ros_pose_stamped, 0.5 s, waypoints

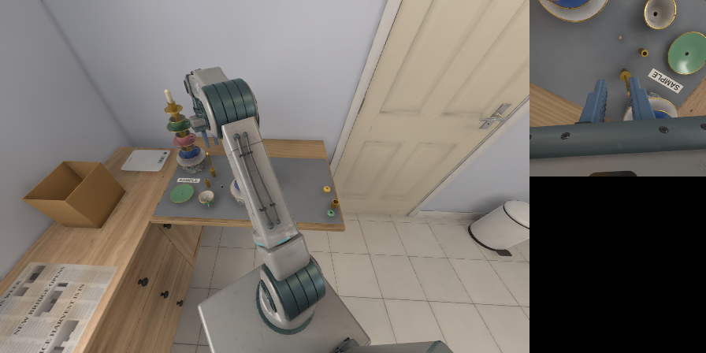R 647 -32 1061, -12 3 -99, -2 100 3, 26. Base. Head -31 48. Camera -9 109 1553, 58 -35 -74, -52 -86 0
pose: {position: {x: 0.6468, y: -0.0317, z: 1.0613}, orientation: {x: 0.012, y: -0.998, z: -0.017, w: 0.057}}
gripper: {position: 0.0256}
base: {forward: 0.0000, left: 0.0000, turn_left: 0.000}
head: {pan: -0.541, tilt: 0.831}

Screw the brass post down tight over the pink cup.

pose: {position: {x: 0.6904, y: -0.0104, z: 1.0389}, orientation: {x: 0.189, y: -0.982, z: -0.005, w: 0.000}}
head: {pan: -0.539, tilt: 0.831}
